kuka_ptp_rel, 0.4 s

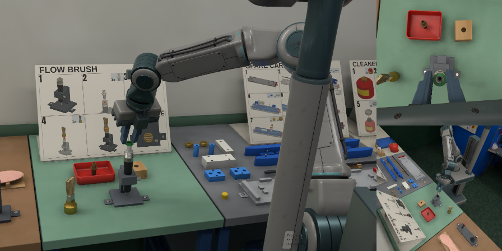R joints -2 31 61 99 -51 54 -120, 482 386 189, 37 15 -92, 37 -93 0, 20. Torso joints 490. Base. Camera -717 408 730, 91 -13 -38, -11 -99 8

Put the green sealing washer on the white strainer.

PTP_REL {A1 0.18, A2 0.69, A3 0.34, A4 0.45, A5 -1.13, A6 -0.18, A7 0.89}
GRIP(15.7)
